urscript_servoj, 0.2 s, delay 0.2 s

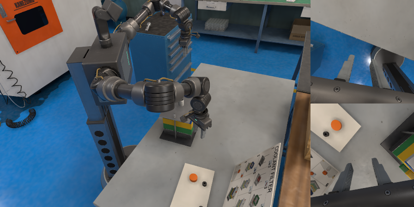R joints 117 43 -128 107 -66 13 -64, 506 -349 211, 0 1 -100, -56 83 1, 43. L joints 125 45 -126 108 -73 20 -52, 499 360 277, 0 0 -100, -35 -94 0, 35. Torso joints 796. Base. Camera 379 -1093 1041, -8 76 -64, 100 2 -9
servoj([2.0426, 0.7555, -2.2289, 1.8704, -1.1591, 0.2331, -1.1185]) # right
rq_move(156) # right
servoj([2.1800, 0.7793, -2.1951, 1.8808, -1.2803, 0.3507, -0.9072]) # left
rq_move(173) # left
set_torso([0.796])
set_base([0.000, 0.000, 0.0000])

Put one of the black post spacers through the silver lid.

servoj([1.9334, 0.9149, -2.2231, 1.7305, -1.1792, 0.1617, -1.6453]) # right
rq_move(163) # right
servoj([2.1799, 0.7796, -2.1953, 1.8813, -1.2801, 0.3498, -0.9070]) # left
set_base([0.000, 0.000, -0.0001])
